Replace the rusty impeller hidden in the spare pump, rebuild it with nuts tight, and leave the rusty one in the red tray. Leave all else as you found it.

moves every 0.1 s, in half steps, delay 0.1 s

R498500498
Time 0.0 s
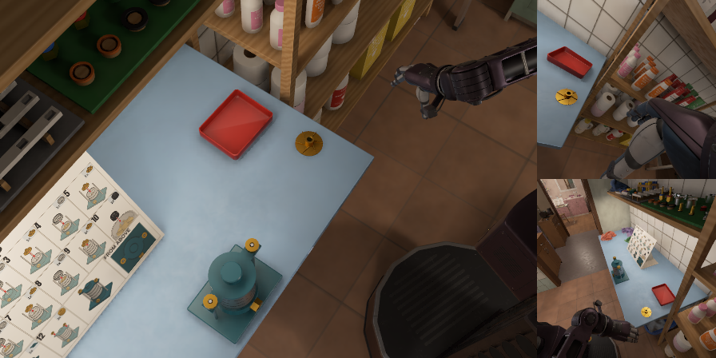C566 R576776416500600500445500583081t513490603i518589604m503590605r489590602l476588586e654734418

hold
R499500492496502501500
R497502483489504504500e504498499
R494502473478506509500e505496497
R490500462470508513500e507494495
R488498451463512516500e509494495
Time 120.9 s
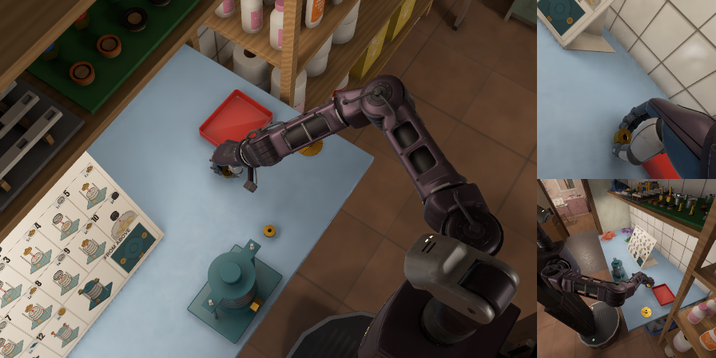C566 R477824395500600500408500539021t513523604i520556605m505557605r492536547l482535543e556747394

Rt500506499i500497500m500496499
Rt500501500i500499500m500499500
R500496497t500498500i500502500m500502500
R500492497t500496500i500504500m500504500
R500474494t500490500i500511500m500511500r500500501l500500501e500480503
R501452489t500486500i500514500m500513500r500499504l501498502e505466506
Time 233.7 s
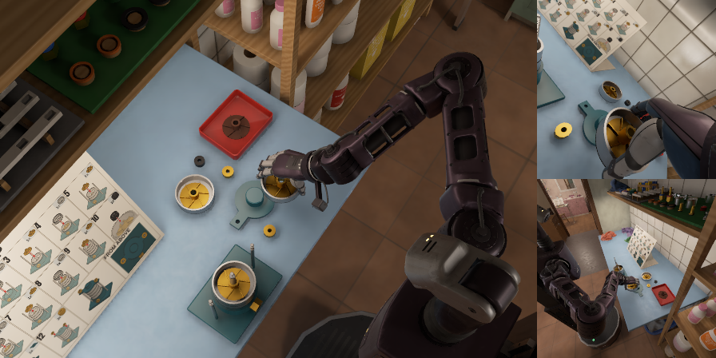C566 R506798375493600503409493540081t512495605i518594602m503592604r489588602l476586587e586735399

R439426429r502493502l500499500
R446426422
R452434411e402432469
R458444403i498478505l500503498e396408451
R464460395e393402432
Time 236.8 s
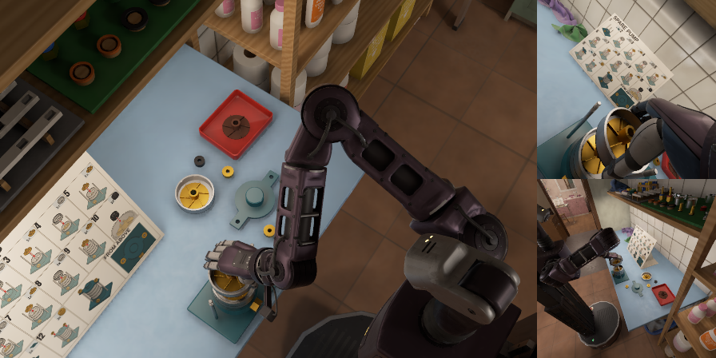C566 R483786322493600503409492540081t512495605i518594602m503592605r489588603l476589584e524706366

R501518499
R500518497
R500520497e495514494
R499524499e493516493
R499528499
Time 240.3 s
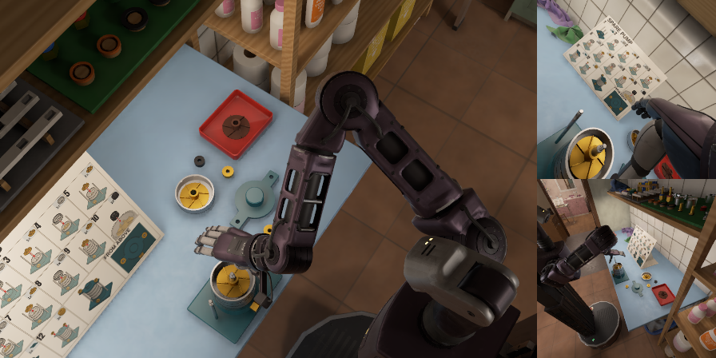C566 R480777328493600503409492540081t512476595i518603595m503603597r490603594l476599576e530701369

R455504602
R455516602e535524541
R460534593e522532534
R463552584e510546529
R466570576
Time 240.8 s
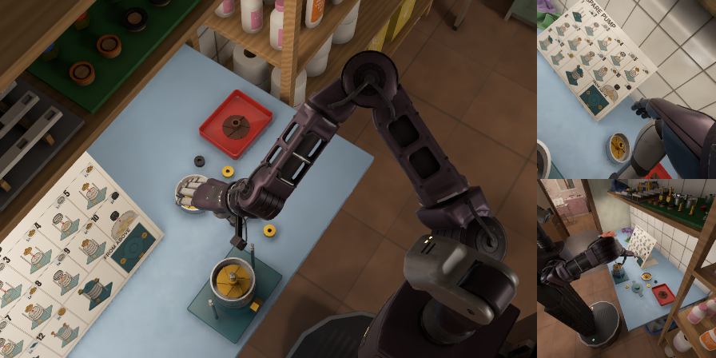C566 R470781354493600503409493540081t513476595i518602595m503603597r490603594l476599576e540705380

R468582572e500582530
R471586566
R471586564e498588518
R473586559e497584511
R476582551e491574502
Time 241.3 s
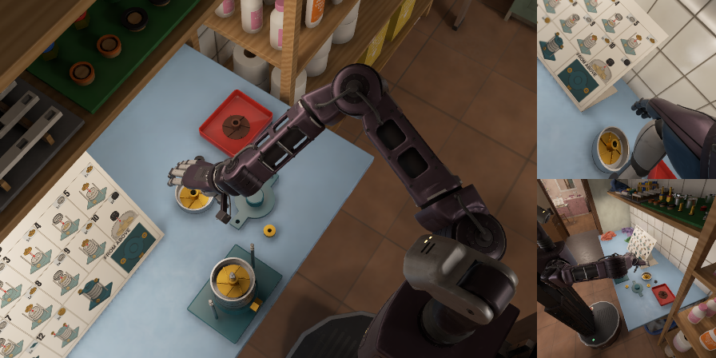C566 R462802372494600503409493540081t513476595i518602596m503603597r490603594l476599576e540724386

R482572537
R490556519
R496530504
hold
R499500496
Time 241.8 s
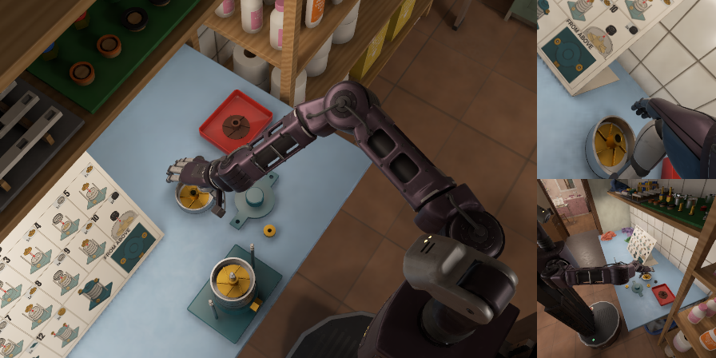C566 R459816380493600503409493540081t513476595i518602596m503603597r490603594l476599576e538737386

hold
hold
R503512497
R504524496
R504530496
R503526497
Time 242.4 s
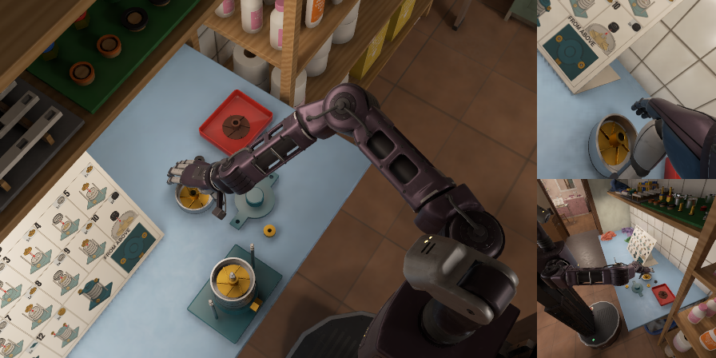C566 R459818380493600504409492540081t513476595i518602596m503603597r490603594l476599576e538740386

R500522497
R500520497
R500512497
hold
R500498497500500500500
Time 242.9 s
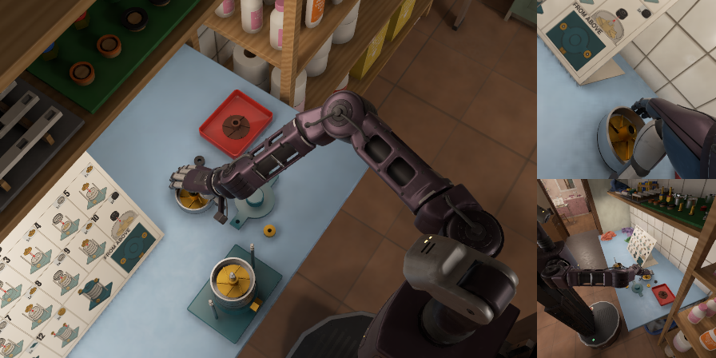C566 R459824380493600503409492540081t513476595i518602596m503603597r490603594l476599576e538744385

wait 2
Rt500505503i500497503m500496504r500494504l500497503
hold
Ri500496503m500495503r500494504l500496503
Ri500494503m500493503r500494503l500496504
Rt500501501i500494504m500494503r500494503l500495504
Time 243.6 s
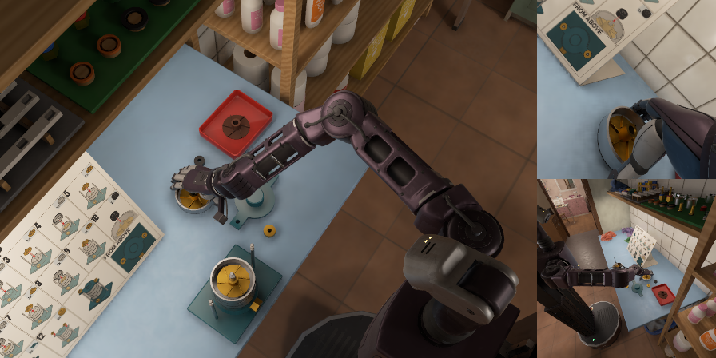C566 R459824379493600503409493540081t513481598i518599598m503598601r490597599l476596580e538744385

Rt500502501i500499500m500495503r500494503l500495504
R501500499t500503501m500501499r500495502l500496503
Rt500503502m500502499r500495501l500496503
Rt500503502r500496501l501496503
Rt500504502i500502499r500501500l501496503
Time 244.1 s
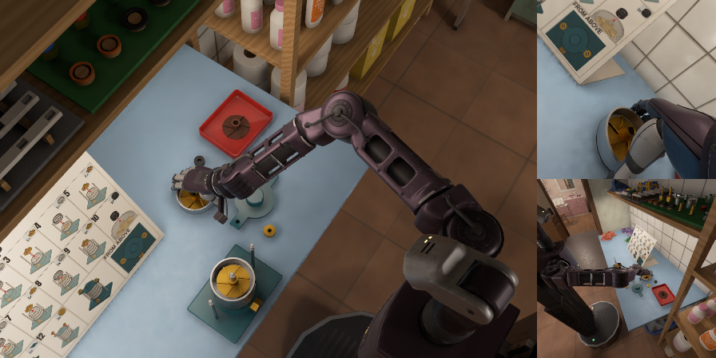C566 R459824380493600503409493540081t513484600i518597599m503596602r490589602l476589585e538744385

Rt500506503l500497502
Rl500497502
Rt500505502l500496502
Rt500501500m500499500r500502499l500501499
Rt500511503i500496502m500496501r500501499l500506496
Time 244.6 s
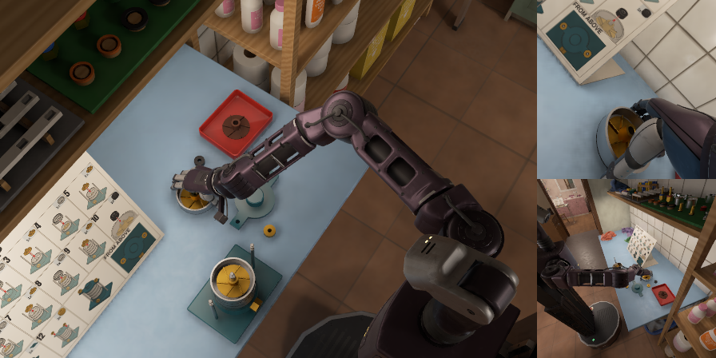C566 R460824380493600503409493540081t513489603i518599598m503596602r490591602l477583588e538744385

Rt500526503i499489504m500492501r500499500
Rt501540501i499482505m500489502r500495501
Rt501536500m500488502
Rt500531500i499484505m501487502r500494502
Ri499484505m501486502
